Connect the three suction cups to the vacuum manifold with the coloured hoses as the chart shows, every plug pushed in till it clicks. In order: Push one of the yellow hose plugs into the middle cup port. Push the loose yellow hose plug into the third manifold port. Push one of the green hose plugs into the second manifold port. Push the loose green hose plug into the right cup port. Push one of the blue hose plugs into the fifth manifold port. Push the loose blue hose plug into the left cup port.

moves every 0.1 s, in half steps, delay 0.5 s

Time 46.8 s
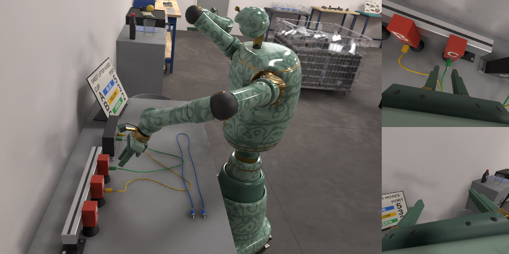C529 R511586730413516546541475588110e511559654 L452677493449585488478500597031e535597470

L567502468499460498500e520488489
Re500498500 L567502468497460500500e520494489
L566502470498460501500
L568506470500460500500
L566500470500460500500
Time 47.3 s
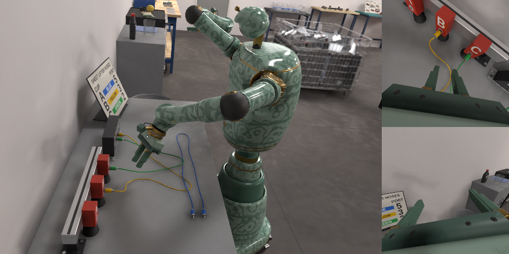C529 R511586730413516546541475588110e511559654 L470674486457585469442500582031e544593464

L568502470497460500500
L570504472497460500500
L570508472497460500500
L567512471500460500500e521506491
L565516473500460500500e516504492
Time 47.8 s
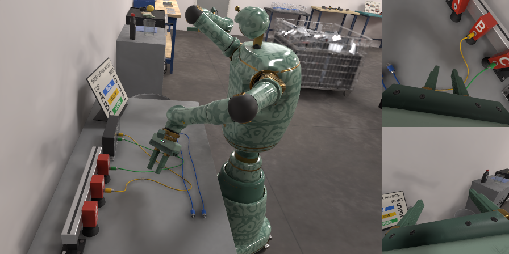C529 R511586730413517546541475588110e511559654 L485674479468584457420500559031e549593461

L564522474498460501500e516510492
L562528475497460500500e520526489
L558532476499460498500e518526490
L558538479500462500500e513528494
L549534484498466501500
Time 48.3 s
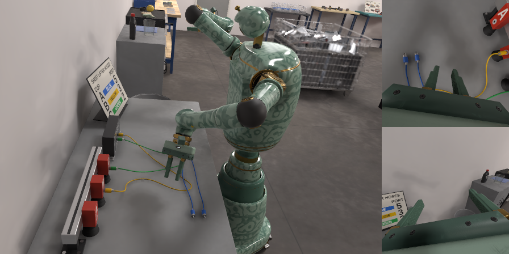C529 R511585730412516546541475588110e511559654 L502676471485584447404500527031e555594457

L537528488498474501500
L521516494500484500500
L507506496
hold
hold
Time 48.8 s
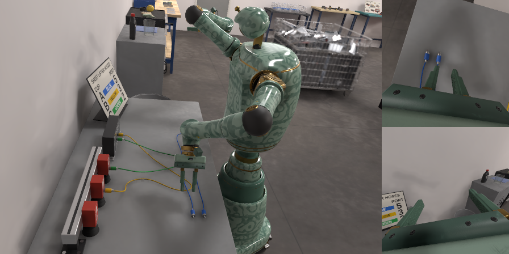C529 R511586730412516546541475588110e511559654 L518684466504583444400500493031e560600455

L503516482500504500500
L507532464499508498500
L509544457500510497500
L505546462500508500500e519524495
L503536475
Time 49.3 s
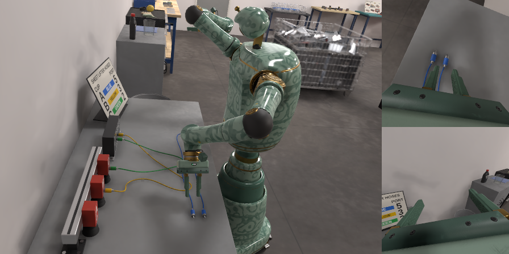C529 R511586730413516546541475588110e511559654 L522687464509583445402500483031e561602454

L503522485
L501510494
hold
hold
L500498500500500500469
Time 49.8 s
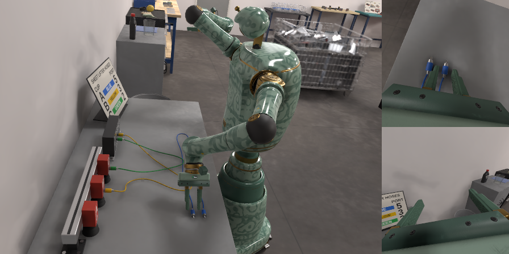C529 R511586730412516545541475588110e511559654 L523697456507582444401501488031e564605453

hold
hold
hold
hold
hold
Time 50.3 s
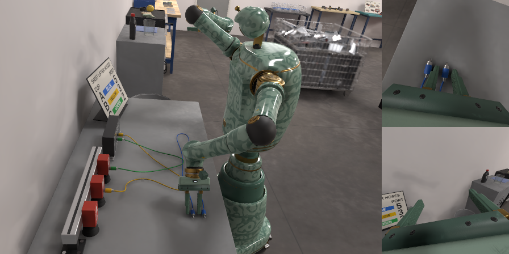C529 R511586730413516546541475588110e511559654 L523699454507582444401500488031e565607453

L501482502500502500500
L500462503500504500500
L493436511500512500500
L485420525500522500500e526472491
L472426551500530500500e496470501
L459446577499532498500e458474511
L451472594499532498500e421480526
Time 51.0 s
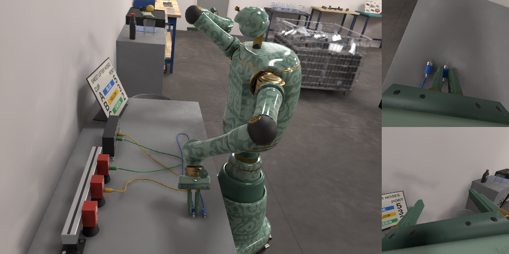C529 R511586730413516546541475588110e511559654 L523696455506583444401500490014e565607453

L448490601500532500500e410486535
L447496603500534500500e409490540
L448496604502534499500e413492545
L450498603502534499500e415496554
L448496604503532500500e423496555
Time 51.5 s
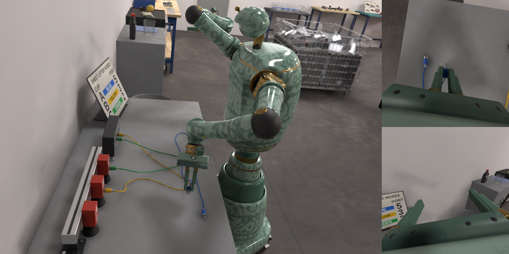C529 R511586730413516546541475588110e511559654 L516680467493583444401500512014e567600453

L448496604501532502500e427498559
L450496603501534502500e432500566
L450496603501534502500
L448496604502532499500
L449498606502532499500
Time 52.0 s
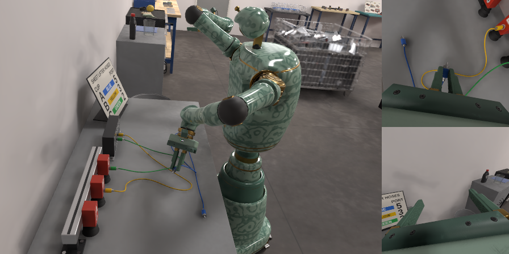C529 R511586730413517546541475588110e511559654 L502679494478582448409501541014e543597464

L449496606501534502500
L450496603501534502500
L450496603501534502500
L451496604501534502500
L451494604501534502500
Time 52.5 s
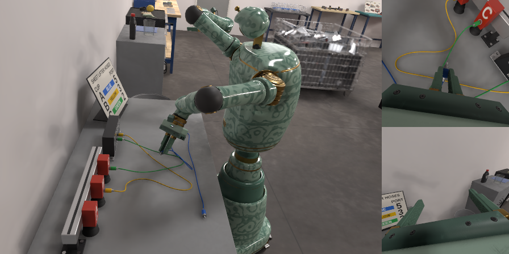C529 R511586730413516546541475588110e511559654 L488679520464583457424501566014e525597481

L451496604500532500500e477504570
L450496603500532500500
L446498601501534502500
L438504595501534502500
L425518576501534502500
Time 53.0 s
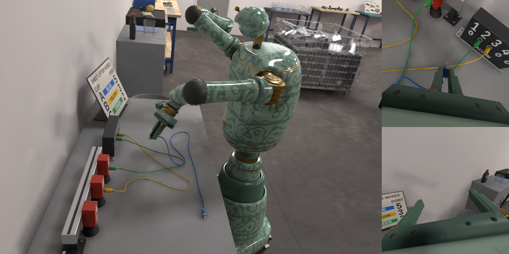C529 R511586730413517546541475588110e511559654 L474678548452583470448501585014e514600499

L416528555501532502500
L421534526501526502500
L434532505501518502500
L461520496
L485506494501504502500
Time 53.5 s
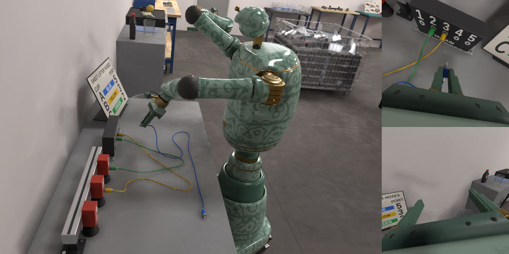C529 R511586730413516546541475588110e511559654 L460679574446583485475501597014e510603518

hold
hold
hold
hold
L486500499500498500500
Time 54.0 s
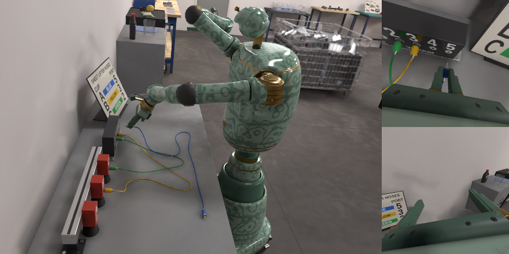C529 R511586730413517546541475588110e511559654 L444686579445583495491500600014e510613526

L473500496
L475500497
L480500498
L483498498
L486498499
L486498499
